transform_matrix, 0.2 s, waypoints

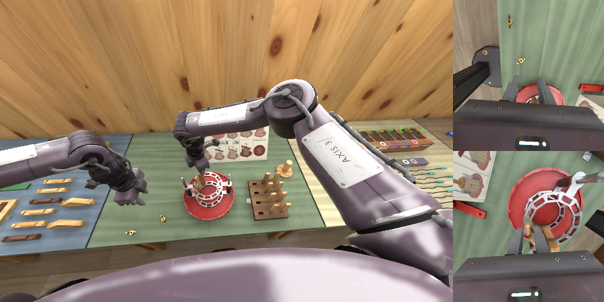R 494 74 186, -1 0 -100, -88 -48 0, 21. L 377 285 220, 1 0 -100, 100 -3 1, 34. Base. Camera 132 -4 776, 61 -7 -79, -10 -99 0
right matrix: 0.478 -0.879 -0.005 0.494 -0.879 -0.478 0.001 0.074 -0.003 0.004 -1.000 0.186; gripper: 0.021
left matrix: 0.031 1.000 0.005 0.377 1.000 -0.031 -0.004 0.285 -0.004 0.005 -1.000 0.220; gripper: 0.034
base: 0.000 0.000 0.000

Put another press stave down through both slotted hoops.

right matrix: 0.447 -0.895 -0.006 0.493 -0.895 -0.447 0.000 0.054 -0.003 0.005 -1.000 0.221
left matrix: 0.031 1.000 0.005 0.377 1.000 -0.031 -0.005 0.285 -0.005 0.006 -1.000 0.221
